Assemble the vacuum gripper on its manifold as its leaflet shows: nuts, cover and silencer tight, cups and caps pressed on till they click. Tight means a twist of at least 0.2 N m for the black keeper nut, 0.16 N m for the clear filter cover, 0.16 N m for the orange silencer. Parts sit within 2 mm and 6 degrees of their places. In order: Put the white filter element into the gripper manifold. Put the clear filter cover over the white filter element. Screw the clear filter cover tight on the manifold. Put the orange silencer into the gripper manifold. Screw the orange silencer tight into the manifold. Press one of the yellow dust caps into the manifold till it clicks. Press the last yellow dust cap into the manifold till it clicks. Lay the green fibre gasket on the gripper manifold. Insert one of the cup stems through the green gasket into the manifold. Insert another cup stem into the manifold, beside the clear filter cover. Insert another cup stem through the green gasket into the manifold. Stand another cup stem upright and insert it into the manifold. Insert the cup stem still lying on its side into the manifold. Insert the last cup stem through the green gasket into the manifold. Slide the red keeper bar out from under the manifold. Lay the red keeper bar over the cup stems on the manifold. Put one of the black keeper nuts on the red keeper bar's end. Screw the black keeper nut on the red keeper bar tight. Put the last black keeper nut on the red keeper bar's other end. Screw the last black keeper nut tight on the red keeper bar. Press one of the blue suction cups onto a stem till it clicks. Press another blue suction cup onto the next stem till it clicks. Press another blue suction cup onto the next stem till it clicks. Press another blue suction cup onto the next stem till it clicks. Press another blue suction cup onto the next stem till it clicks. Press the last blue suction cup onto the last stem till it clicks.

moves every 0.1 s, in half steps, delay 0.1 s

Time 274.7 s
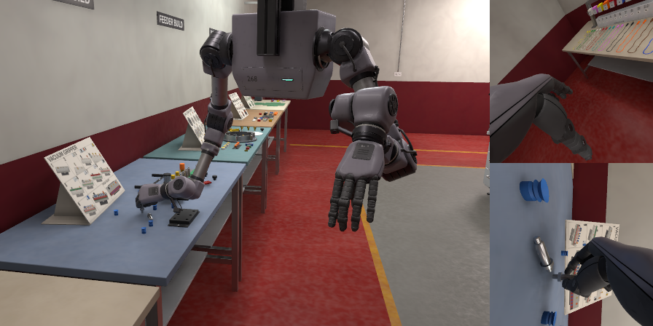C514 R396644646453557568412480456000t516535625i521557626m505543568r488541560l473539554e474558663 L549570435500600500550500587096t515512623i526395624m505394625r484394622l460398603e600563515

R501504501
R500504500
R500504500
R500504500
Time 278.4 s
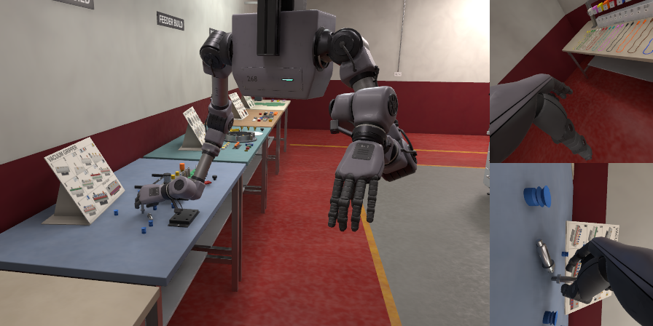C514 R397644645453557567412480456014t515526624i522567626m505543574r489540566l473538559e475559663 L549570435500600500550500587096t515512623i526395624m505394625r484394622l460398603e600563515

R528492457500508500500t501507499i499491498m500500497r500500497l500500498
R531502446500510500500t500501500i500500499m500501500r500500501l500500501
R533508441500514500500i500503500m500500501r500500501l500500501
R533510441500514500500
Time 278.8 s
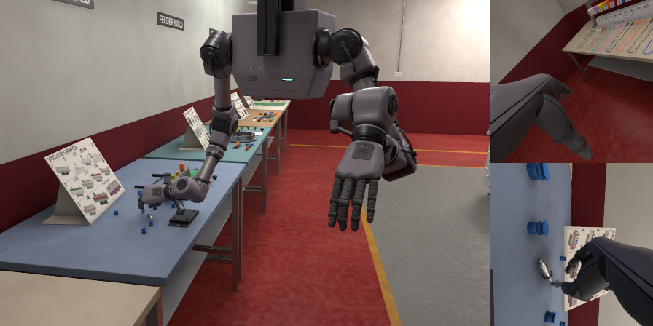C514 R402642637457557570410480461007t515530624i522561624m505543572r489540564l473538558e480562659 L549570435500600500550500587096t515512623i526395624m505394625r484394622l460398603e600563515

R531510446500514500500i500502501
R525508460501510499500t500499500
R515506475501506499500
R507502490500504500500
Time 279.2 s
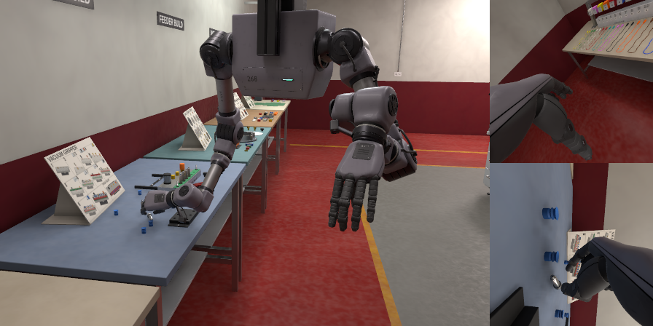C514 R409644626464557573407480470012t515528625i522566626m505543574r489540566l473538560e485568648 L549570435500600500550500587096t515512623i526395624m505394625r484394622l460398603e600563515

R503500497
hold
hold
R497504506
R494508511
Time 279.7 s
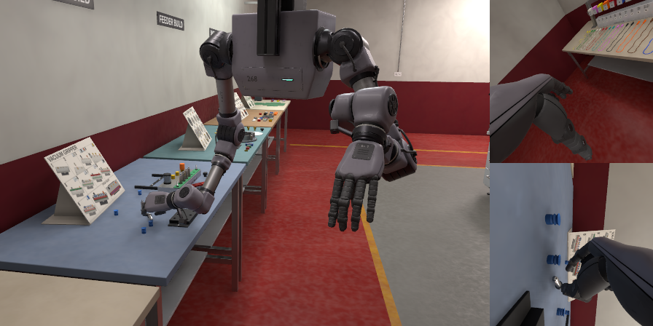C514 R410644625465557574406480471013t515527624i522566626m505543574r489540566l473538560e486568646 L549570435500600500550500587096t515512623i526395624m505394625r484394622l460398603e600563515

R491514520
R488518525
R488520528
R487518527
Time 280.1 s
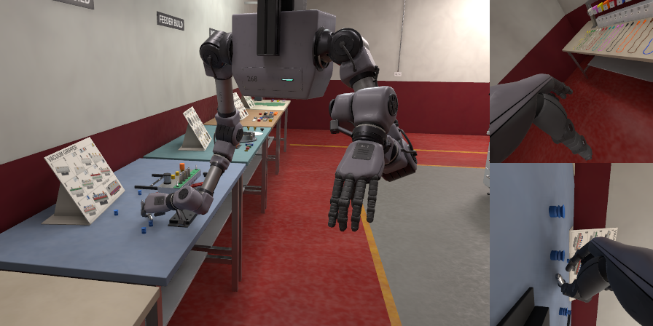C514 R408647628465557574406480471013t515527625i522566626m505543574r489540566l473538560e484568647 L549570435500600500550500587096t515512623i526395624m505394625r484394622l460398603e600563515

R491514520
R494510514
hold
hold
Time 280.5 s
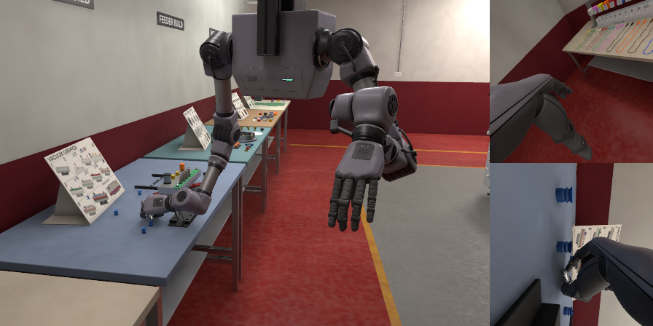C514 R406650633465557574406480471013t515527625i522566626m505543574r489540566l473538560e482568648 L549570435500600500550500587096t515512623i526395624m505394625r484394622l460398603e600563515

Rt501502500i500498500
Rt501505500i500495500
hold
Rt501505500i500495500
Rt500504500i499495500
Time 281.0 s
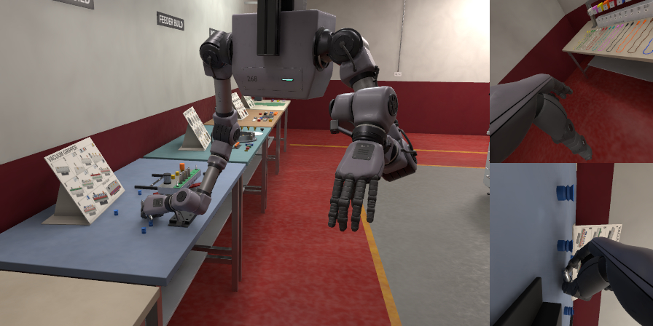C514 R406650633465557574406480471008t514530624i522563626m505543574r489540566l473538560e482568648 L549570435500600500550500587096t515512623i526395624m505394625r484394622l460398603e600563515

Rt500504500i499495500
Rt500504500i499494500
Rt501501499i500498499
Rt501505498i500494497m500500499r500500499l500500499
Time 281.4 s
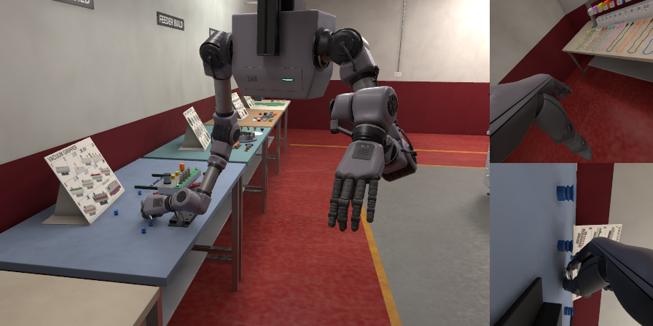C514 R406650633465557574406480471002t515534625i521558626m505543574r489540566l473538560e482568648 L549570435500600500550500587096t515512623i526395624m505394625r484394622l460398603e600563515

Rt501509497i499491496m500500497r500500497l500500497
Rt501508498i500493498
Rt501505499i500496499m500500497r500500497
Rt502504499m500500497r500500497l500500498
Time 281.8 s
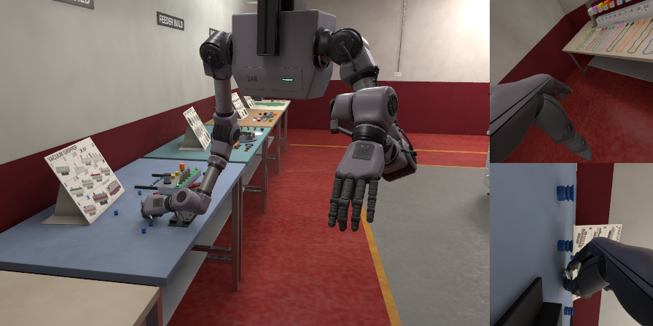C514 R406650633465557574406480471000t514535624i521556625m505543572r489540564l473538557e482568648 L549570435500600500550500587096t515512623i526395624m505394625r484394622l460398603e600563515

Rm500500497
Rt501504499r500501498l500501498
hold
R500494500
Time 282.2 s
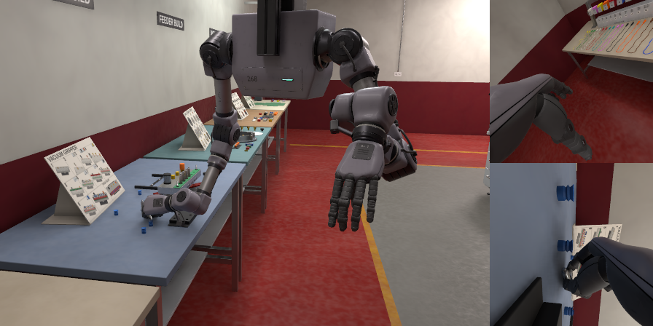C514 R406650633465557574406480471000t515535624i521557626m505543569r489540561l473538555e482568648 L549570435500600500550500587096t515512623i526395624m505394625r484394622l460398603e600563515

R501484499
R509468497
R521452493
R540438487
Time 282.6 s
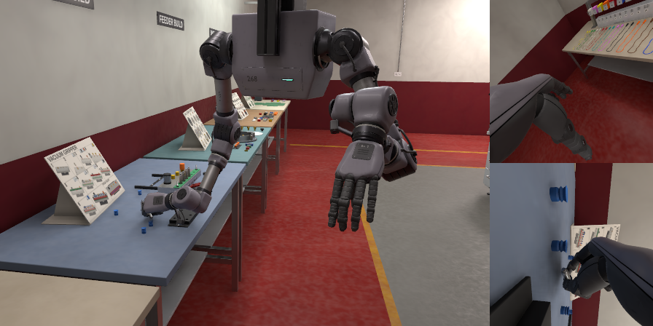C514 R407647633465558574406480471000t515535624i521557626m505543568r488541560l473539555e483567650 L549570435500600500550500587096t515512623i526395624m505394625r484394622l460398603e600563515

R556430480
R566434479
R566446479t501506499i499494498m500501499r500500499
R551468481t501507498m500501498l500501499
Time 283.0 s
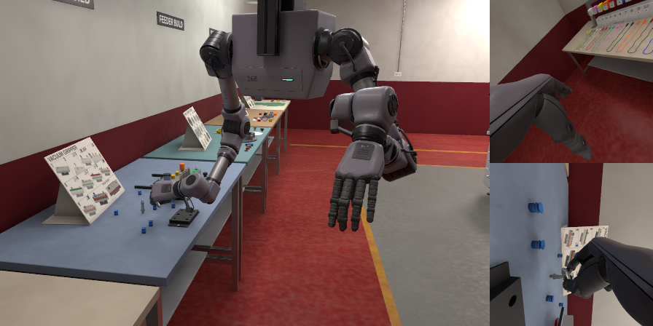C514 R417634629465558574406480471000t515535624i521557626m505543568r488541560l473539555e493562655 L549570435500600500550500587096t515512623i526395624m505394625r484394622l460398603e600563515

R534484487i499493497m500500497r500501498l500501498
R517494495t501508498i499492497m500500497r500501498
Rt502505499i500494498r500501498
Rt502503499i500496499m500500501r500500499
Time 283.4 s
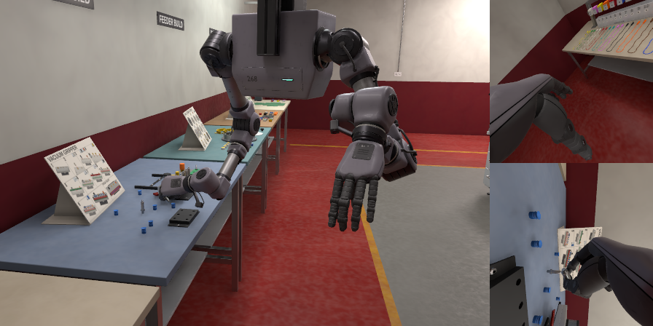C514 R425629626465558574406480471000t514535624i521557625m505544565r488542558l472539553e502560654 L549570435500600500550500587096t515512623i526395624m505394625r484394622l460398603e600563515

Rr500499501l500499501
Rt501504499m500500502r500499502
Rm500500502l500499502
hold
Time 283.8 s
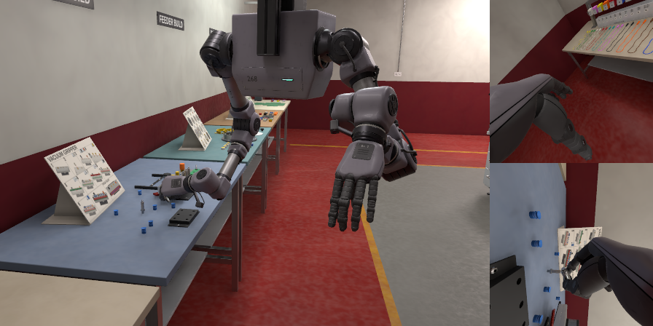C514 R425629626465557574406480471001t515534624i521557626m505544566r488541559l473539553e502560654 L549570435500600500550500587096t515512623i526395624m505394625r484394622l460398603e600563515

R500502497
hold
hold
hold
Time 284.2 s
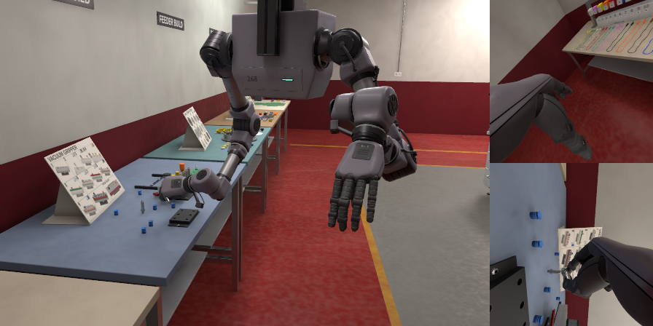C514 R425629626465557574406480471001t515535624i521557626m505544568r488541559l473538555e502560654 L549570435500600500550500587096t515512623i526395624m505394625r484394622l460398603e600563515

hold
B499499495
B497497486
B494495474
B491494464
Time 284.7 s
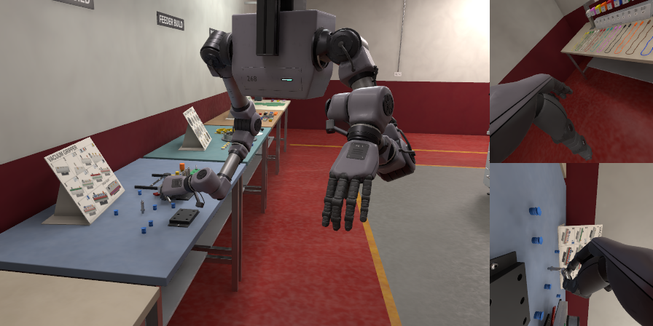C514 R426629630467557575406480474001t515535624i521557626m505544568r488541559l473538555e503560655 L545570436500600500552500585096t515512623i526395624m505394625r484394622l460398603e598563514

B488492454
B486491446
B484489438
B483488430
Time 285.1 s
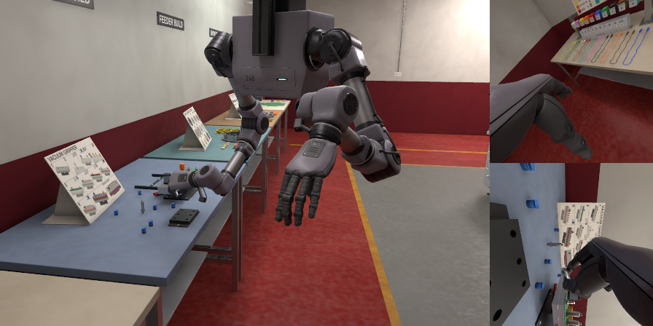C514 R432629650477557579403480487001t515535624i521557626m505544568r488541559l473538555e510560663 L523570441500600500563500578096t515512623i526395624m505394625r484394622l460398603e588563512

B482487425
B480487420
R501500501 B479487417
B478486415
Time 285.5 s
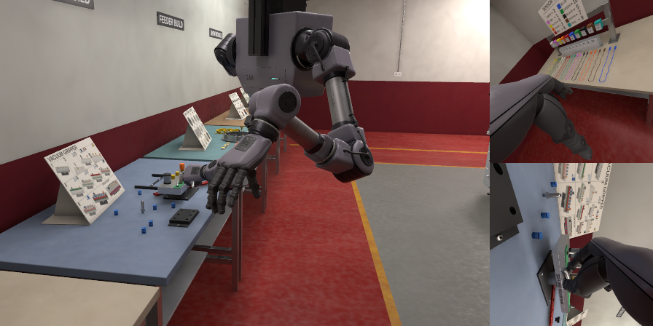C514 R447629679495558582402480508001t515535624i521557626m505544568r488541559l473538555e526560675 L491570455500600500578500562096t515512623i526395624m505394625r484394622l460398603e570564510

B479486416
B479486416
B480487421
B481487424
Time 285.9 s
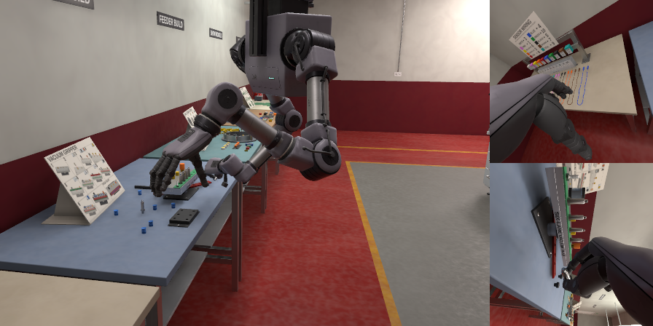C514 R470629707515558580407480531001t515535624i521557626m505544568r488541559l473538555e546560684 L460570479500600500591500541096t515512623i526395624m505394625r484394622l460398603e549564514

B482488428
B484489435
B485490442
B488492452
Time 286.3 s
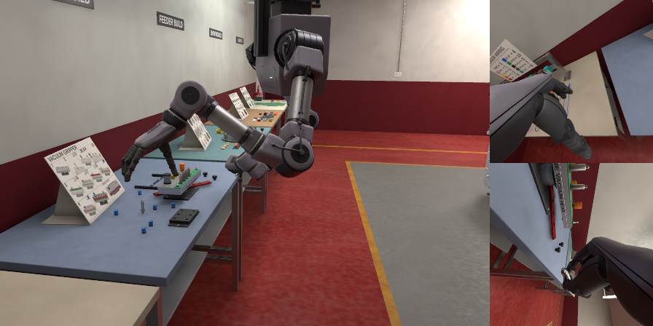C514 R495629725530558576415480549001t515535624i521557626m505544568r488541559l473538555e565560687 L439570504500600500597500522096t515512623i526395624m505394625r484394622l460398603e533564520

B491493461
B493495471
B495496481
hold
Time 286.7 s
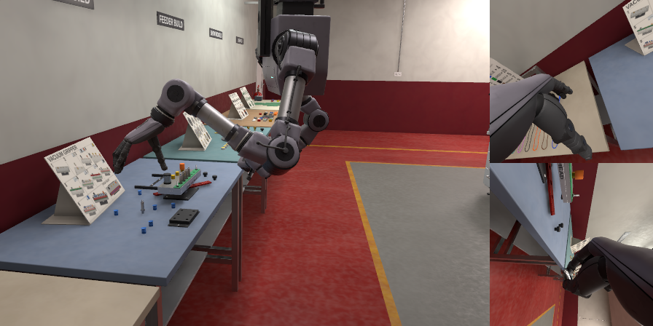C514 R509629732538558572421480558001t515535624i521557626m505544568r488541559l473538555e576560688 L430570519500600500599500512096t515512623i526395624m505394625r484394622l460398603e524564525

hold
hold
hold
hold
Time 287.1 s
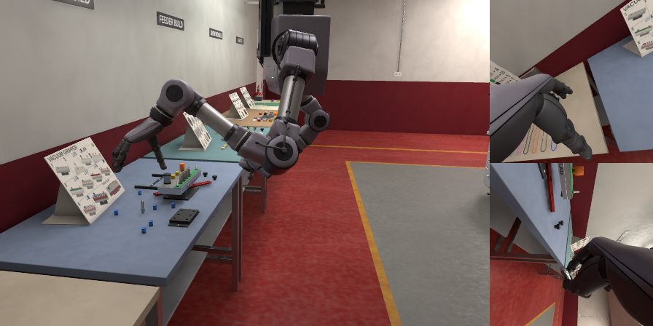C514 R509629733539558572421480558001t515535624i521557626m505544568r488541559l473538555e577560688 L429570519500600500599500511096t515512623i526395624m505394625r484394622l460398603e523563526

hold
R487496498493502504500
R472490499483502508500
R446482502470504515500
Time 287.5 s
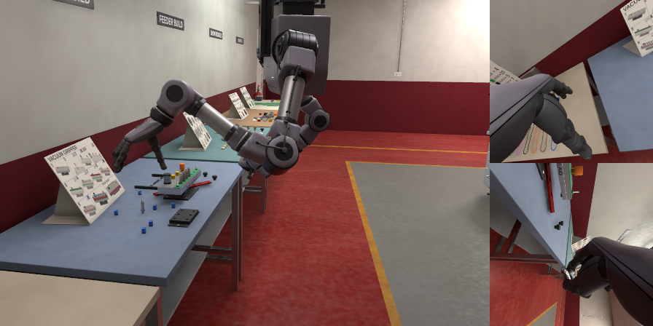C514 R508629732538561570422481560001t515535624i521557626m505544568r488541559l473538555e577560688 L430570520500600500599500511096t515512623i526395624m505394625r484394622l460398603e523563526

R428476502457508522500
R409472501448510530500
R401470500443512535500
R395468500441514540500
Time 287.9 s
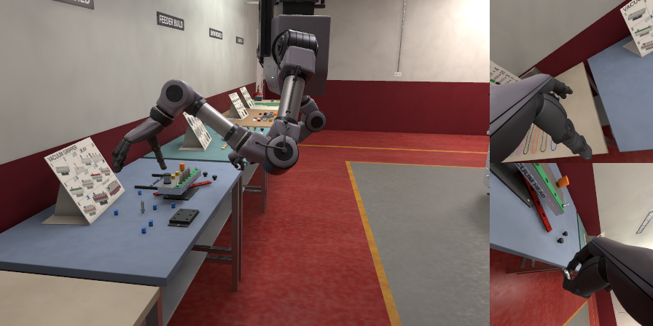C514 R495626732531581550427487567001t515535624i521557626m505544568r488541559l473538555e574562694 L430570520500600500599500511096t515512623i526395624m505394625r484394622l460398603e523563526

R395470500441518542500
R398474498442520544500t501506498i500494498m500500499l500500499
R404476498445520544500t501507498r500500499l500501499
R407482498449522545500t501508498i500493497m500500498r500501499l500501498
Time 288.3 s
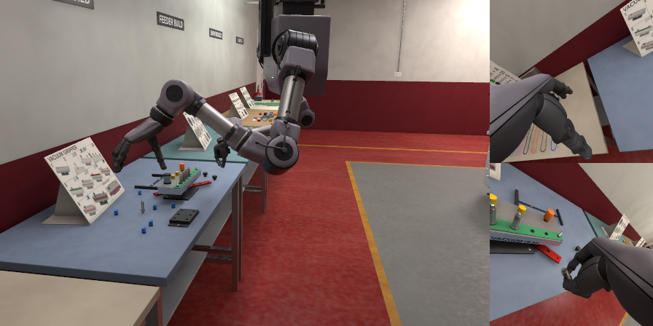C514 R470620730503600504440499580000t515535624i521557626m505544567r488541559l473538554e565560715 L429570520500600500599500511096t515512623i526395624m505394625r484394622l460398603e523563526

R405490499451524547500t501508498i499492497m500500497r500501498
R408506496454524550500r500501498l500501498
R414518496458524548500m500501498r500501498
R428528494465522542500m500501498
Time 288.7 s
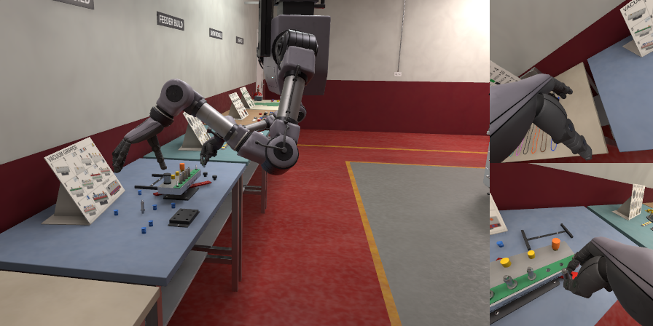C514 R449619729468591473453510588000t514536624i521557625m505544564r488542557l472540552e557556729 L429570520500600500599500511096t515512623i526395624m505394625r484394622l460398603e523563526

R445530494474518533500
R466526496485512522500
R484520498494506511500
R496512498t502506498i499493497l500500499
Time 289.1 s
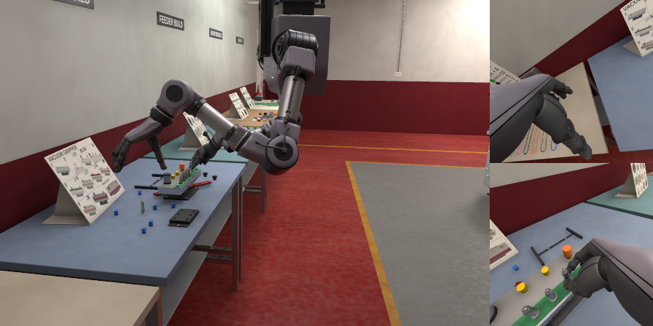C514 R438623727448577463460516590000t514536624i521557625m505545563r488543556l472540552e552562723 L430570520500600500599500511096t515512623i526395624m505394625r484394622l460398603e523563526

Rt503503499i500496499m500500501r500499501l500499500
Rm500499503r500499502l500499502
Rt502504499m500499504r500499503
Rl500500502
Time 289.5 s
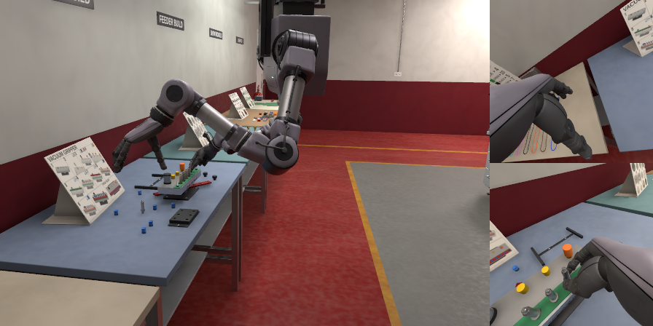C514 R437624727446576463460515590001t515535624i521557626m505544565r488542558l473539552e552563721 L430570520500600500599500511096t515512623i526395624m505394625r484394622l460398603e523563526

R500504500
R501506499
R501508499
R500510500
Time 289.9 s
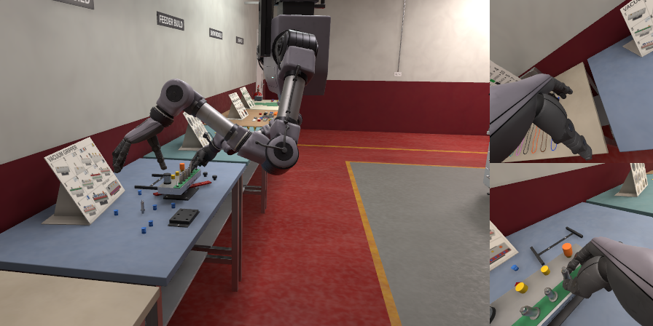C514 R437625727446576464460515590001t515535624i521557626m505544567r488542559l472539554e552563721 L430570520500600500599500511096t515512623i526395624m505394625r484394622l460398603e523563526

R500510500
R500510500
R500510500
R499510501
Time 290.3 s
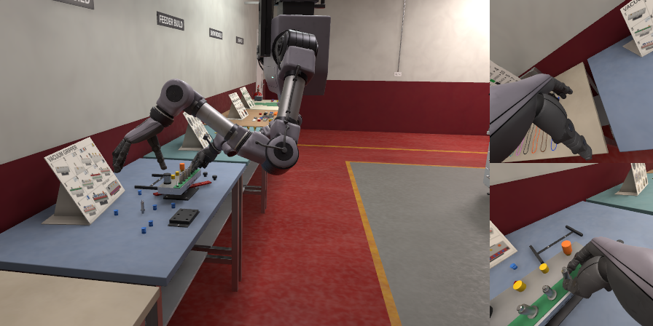C514 R438627727446576464460515590001t515535624i521557626m505544567r488542559l472539554e552564720 L430570520500600500599500511096t515512623i526395624m505394625r484394622l460398603e523563526

R500500500
hold
hold
hold
